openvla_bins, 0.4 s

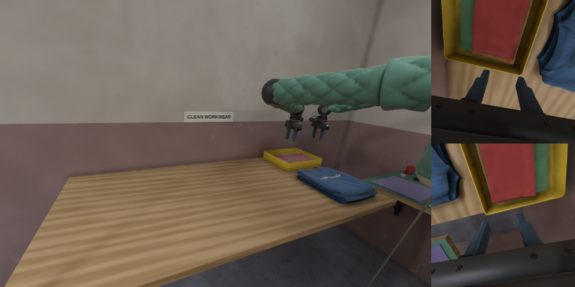R 755 -45 1436, -9 94 33, -39 -34 85, 48. L 518 -34 1337, -9 94 34, 39 35 -85, 48. Base. Camera 531, 7 -96 -28

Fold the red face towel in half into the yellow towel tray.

128 119 128 128 128 127 118 127 120 126 128 128 128 118 128 128 128
